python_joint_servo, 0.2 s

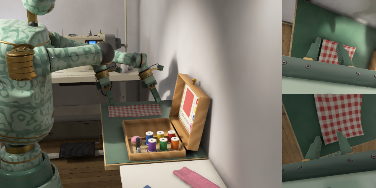R joints 105 -19 -110 82 -134 110 -115, 425 98 32, 28 -30 -91, -2 -95 30, 40. L joints 80 27 -74 83 82 -78 79, 648 91 35, 40 -27 -88, -2 -96 28, 40. Torso joints 239. Base. Camera 327 -1482 619, 14 93 -33, 99 -15 0
right.servo_j([1.827, -0.333, -1.912, 1.432, -2.335, 1.926, -2.008])
right.gripper.move(0.040)
left.servo_j([1.401, 0.474, -1.291, 1.453, 1.434, -1.362, 1.384])
left.gripper.move(0.040)
torso.move(0.239)
base.move(0.000, 0.000, 0.000)

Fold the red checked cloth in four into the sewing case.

right.servo_j([1.863, -0.310, -1.876, 1.451, -2.307, 1.943, -2.007])
left.servo_j([1.431, 0.490, -1.281, 1.474, 1.491, -1.410, 1.418])
